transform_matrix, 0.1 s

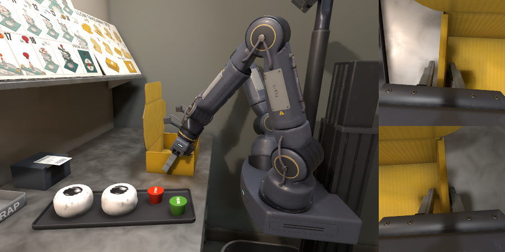R 457 -145 32, 50 -9 -86, 0 -99 10, 29. L 456 107 30, 49 9 -87, 0 -99 -10, 28. Base. Camera 290 839 365, 12 -96 -24, -99 -13 3
right matrix: 0.867 0.002 0.498 0.457 0.052 -0.995 -0.088 -0.145 0.495 0.102 -0.863 0.032; gripper: 0.029
left matrix: 0.870 0.001 0.493 0.456 -0.050 -0.995 0.089 0.107 0.490 -0.102 -0.865 0.030; gripper: 0.028
base: 0.000 0.000 0.000

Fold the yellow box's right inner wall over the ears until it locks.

right matrix: 0.867 0.001 0.498 0.457 0.052 -0.995 -0.088 -0.144 0.496 0.102 -0.862 0.057
left matrix: 0.868 0.002 0.497 0.457 -0.050 -0.995 0.091 0.105 0.494 -0.104 -0.863 0.056
